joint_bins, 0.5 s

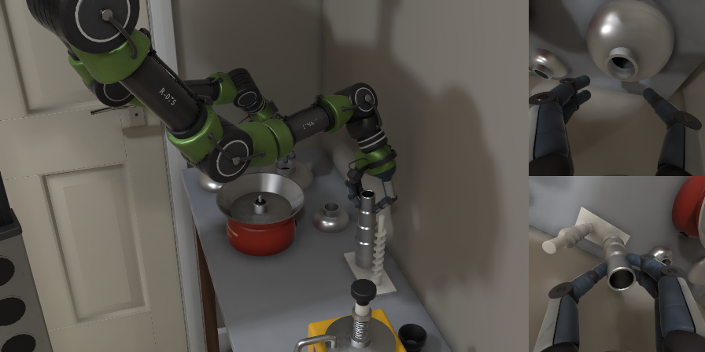R joints -9 27 64 -35 -84 -98, 641 -189 175, -2 7 -100, -32 94 8, 22, tips 0 -19 144, 12 21 146, -12 19 147. L joints 1 19 58 -23 -43 -91, 677 211 91, 37 -38 -85, 42 88 -21, 74, tips 0 46 146, 12 -45 147, -12 -45 147. Torso joints 815. Camera -176 -1160 1101, 41 72 -56, 86 -51 -2

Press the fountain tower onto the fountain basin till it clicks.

125 125 184 130 91 89 14 128 128 128 128 128 128 128 128 128 128 128 128 128 128 128 149 128 128 128 128 128 128 128 128 128 128
